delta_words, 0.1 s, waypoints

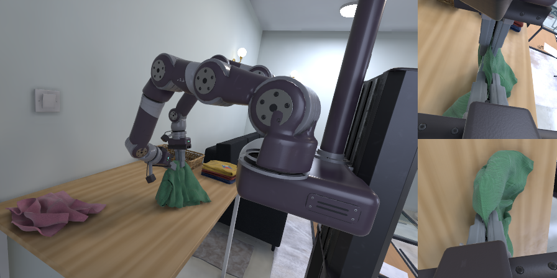R -86 311 883, 18 98 -8, 90 -20 -39, 7. L -115 303 813, 44 52 73, 90 -21 -39, 8. Base. Camera 463, 3 19 98, 99 -14 0

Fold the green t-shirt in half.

R left 25 down 18 away 11 tipleft 1 close 1 L left 25 down 18 away 12 tipleft 1 close 1 B500500500
